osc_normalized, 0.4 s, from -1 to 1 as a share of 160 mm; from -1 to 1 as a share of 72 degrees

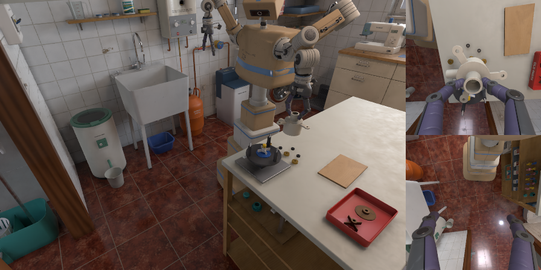R 337 -83 387, 0 0 -100, 0 100 0, 126, tips 0 -74 146, 0 74 147. L 227 569 233, -1 -1 -100, -17 99 0, 27, tips 0 22 146, 0 -22 146. Base. Camera 898 1207 702, -30 -78 -55, -92 39 -5

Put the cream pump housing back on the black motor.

[0.002, -0.001, 0.000, 0.000, 0.000, 0.000, -1.00, 0.000, 0.000, 0.000, 0.000, 0.000, 0.000, 0.568, -0.014, 0.115, 0.003, 0.002, -0.005, 0.80, 0.000, 0.000, 0.000, 0.000, 0.000, 0.000, 0.000, 0.000, 0.000]
